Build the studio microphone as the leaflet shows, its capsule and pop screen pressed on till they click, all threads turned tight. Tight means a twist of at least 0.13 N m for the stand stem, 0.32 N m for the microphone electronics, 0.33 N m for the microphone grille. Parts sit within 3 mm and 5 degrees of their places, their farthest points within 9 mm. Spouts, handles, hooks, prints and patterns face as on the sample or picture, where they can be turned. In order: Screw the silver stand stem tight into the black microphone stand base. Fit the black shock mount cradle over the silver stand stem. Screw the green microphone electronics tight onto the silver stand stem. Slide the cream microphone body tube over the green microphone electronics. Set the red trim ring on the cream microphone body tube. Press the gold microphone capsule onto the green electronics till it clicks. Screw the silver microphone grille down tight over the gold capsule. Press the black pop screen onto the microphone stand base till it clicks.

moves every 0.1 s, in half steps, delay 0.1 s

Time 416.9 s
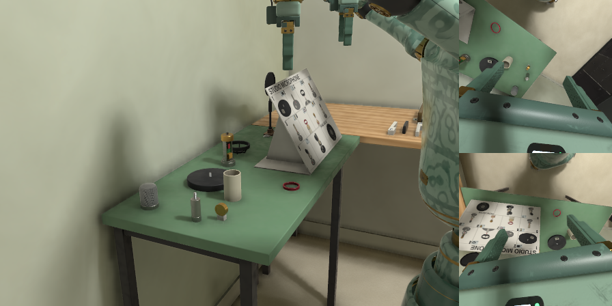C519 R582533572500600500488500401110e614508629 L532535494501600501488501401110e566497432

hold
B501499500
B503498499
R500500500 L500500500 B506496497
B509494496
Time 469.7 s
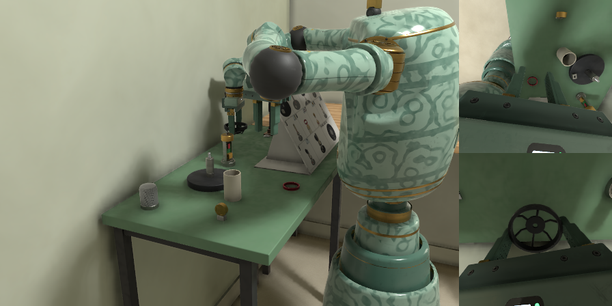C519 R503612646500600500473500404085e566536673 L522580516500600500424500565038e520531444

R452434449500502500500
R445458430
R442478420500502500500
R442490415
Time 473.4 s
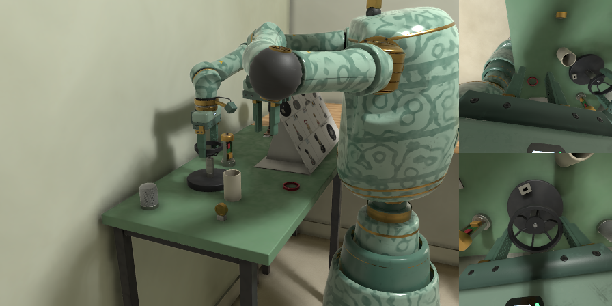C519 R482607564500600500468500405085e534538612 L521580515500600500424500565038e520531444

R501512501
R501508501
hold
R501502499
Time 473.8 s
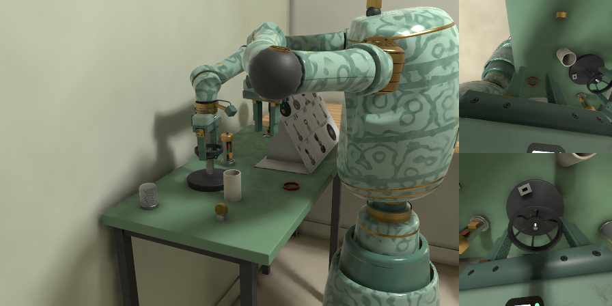C519 R482609565500600500468500405085e534539612 L521580515500600500424500565038e520531444

hold
hold
R500500500501500499517
hold
hold
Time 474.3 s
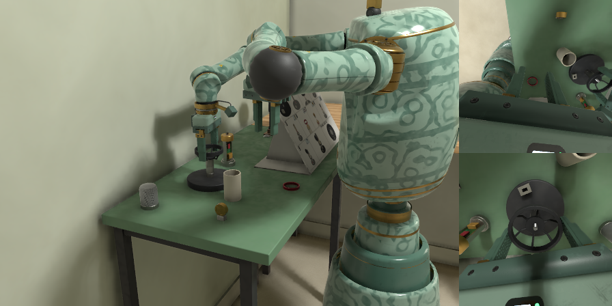C519 R482610565500600501468501405101e534539611 L521580515500600500424500565038e520531444

hold
hold
hold
R501470501500506500500
R503442503500512500473
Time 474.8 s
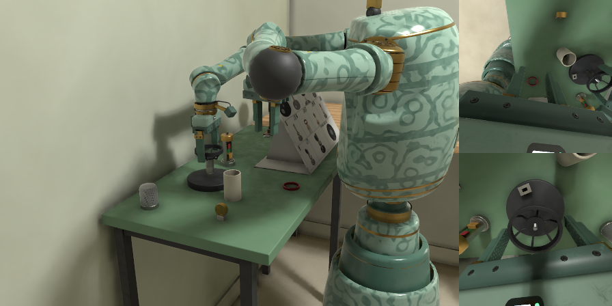C519 R482609564500600501467501406102e534539611 L521580515500600500424500565038e520531444

R507438513499520501500
R511448526500528500500
R514468544499532499500
R521486557499534499500
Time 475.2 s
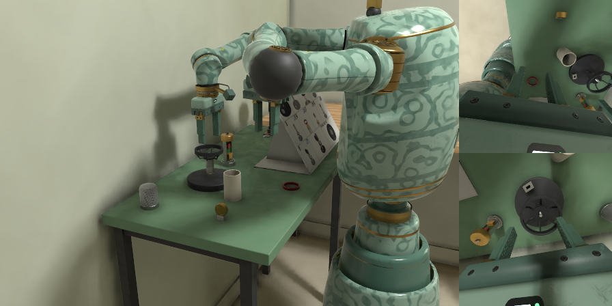C519 R484597569500600500451500413075e535532616 L521580515500600500424500565038e520531444

R524496563500534500500
R522498561500534500500e514502564
R524500560501534499500e518506563
R525502562501534499500
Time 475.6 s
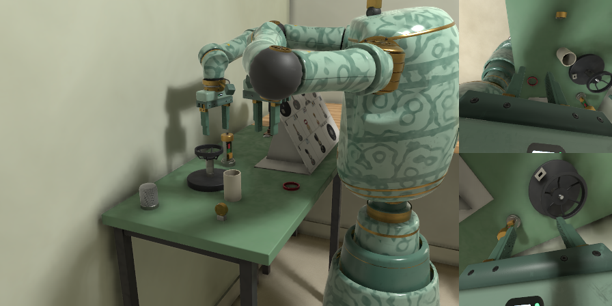C519 R489596582500600500430500429075e537530631 L521580515500600500424500565038e520531444

R522502561500534500500
R521504560500532500500
R521512554499530499500
R518518546500528497500
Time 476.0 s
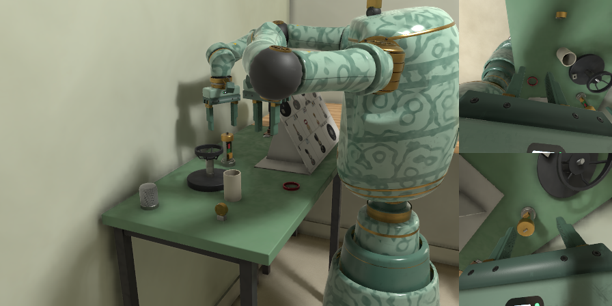C519 R494597595499600500414499448075e542531644 L521580516500600500424500565038e520531444

R511512526501516499500
R503504509
hold
R501500499500500500500
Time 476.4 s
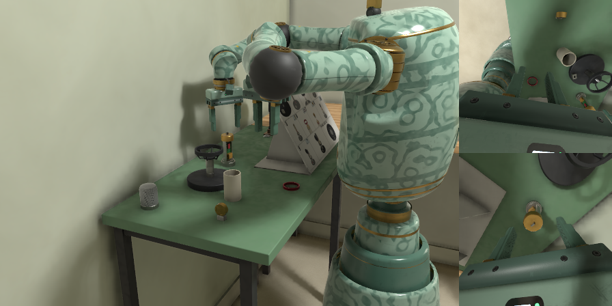C519 R495599600500600500410500457075e545532650 L521580515500600500424500565038e520531444

hold
hold
R504514507
R508530512
R505542509
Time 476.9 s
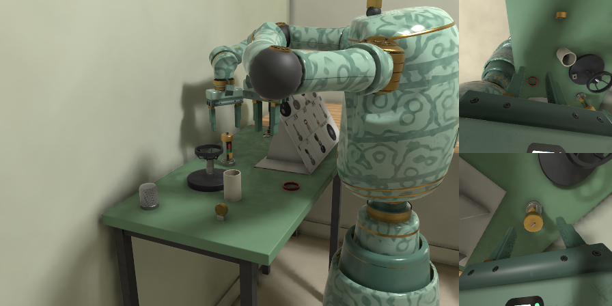C519 R496601601500600500409500458075e545533650 L521580515500600500424500565038e520531444

R503546503
R501542499
R501534499
R500522500
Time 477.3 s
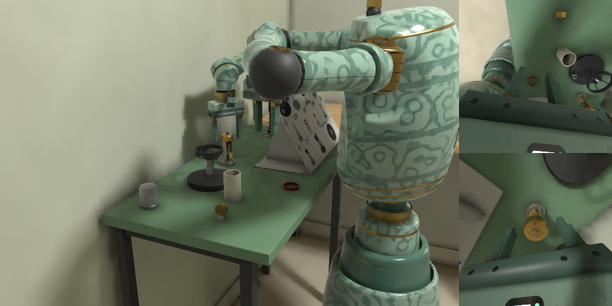C519 R497610602500600500410500457075e545539651 L521580515500600500424500565038e520531444

R500512500
R500504500
hold
R501500501500500500460
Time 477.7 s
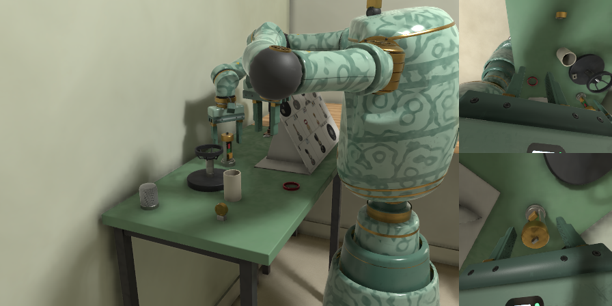C519 R496614602500600500410500457075e545541650 L521580515500600500424500565038e520531444

R501500501500500500460
R500498500500500500460
R501498499500500500486
hold
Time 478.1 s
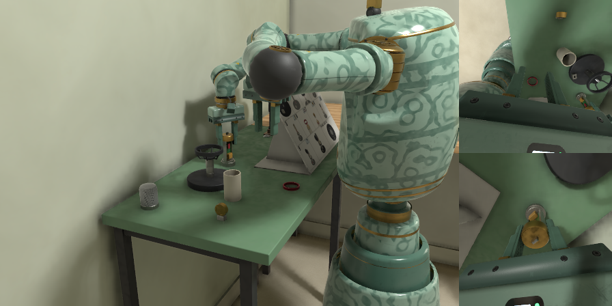C519 R496614602500600500409500457040e545541650 L521580515500600500424500565038e520531444

hold
hold
R500498500
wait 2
R501470499500498500500
R500442500500494500500
R499420499500482500500
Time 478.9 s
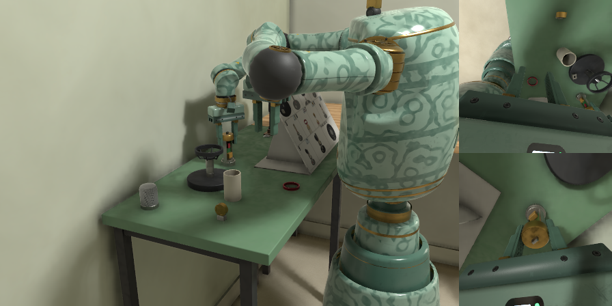C519 R496612602500600500410500457040e545539650 L521580516500600500424500565038e520531444

R499408493500472500500
R496402487500468500500
R489408477500466500500
R476430454500468500500
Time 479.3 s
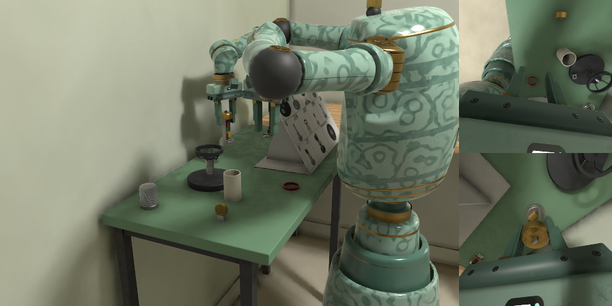C519 R496593600500600500419500441040e546527650 L521580516500600500424500565038e520531444

R464454432500468500500
R457474420501466501500
R456486415500466503500
R457492417499468501500
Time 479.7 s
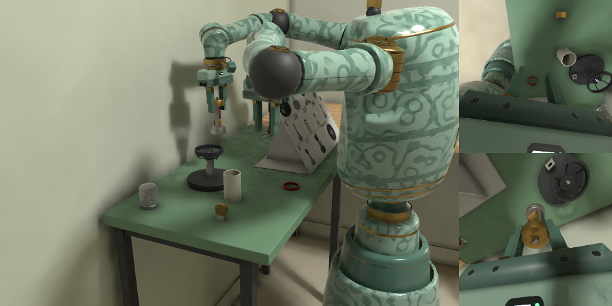C519 R488582587501600500437501422040e540521635 L521580515500600500424500565038e520531444

R460496420499470501500
R467506433500474503500
R475516450501480501500
R487512474500488500500
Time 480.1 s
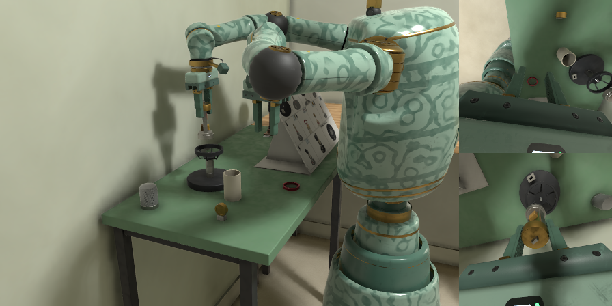C519 R479581570500600500456500410040e536522614 L521580515500600500424500565038e520531444

hold
hold
hold
hold
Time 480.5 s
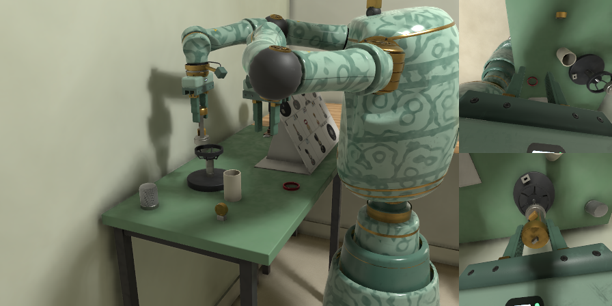C519 R477583567500600500461500408040e535524609 L521580516500600500424500565038e520531444

hold
R501500501
hold
R500500500
hold
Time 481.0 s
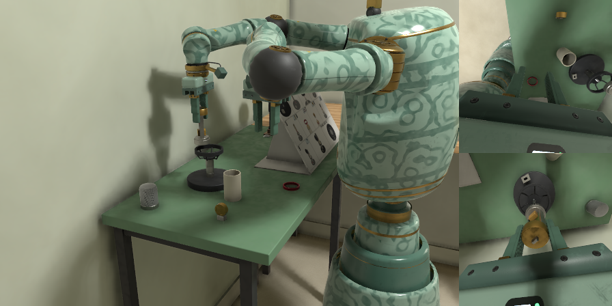C519 R477583567500600500461500408040e535524609 L521580515500600500424500565038e520531444

hold
hold
R514504495501502501500
R526512489
R526518489
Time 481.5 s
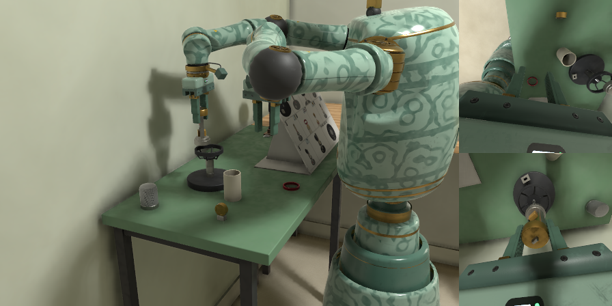C519 R478584566500600501460500408040e535524609 L521580515500600500424500565038e520531444

R519522493
R510518496
R504512499
R503508500500502500500
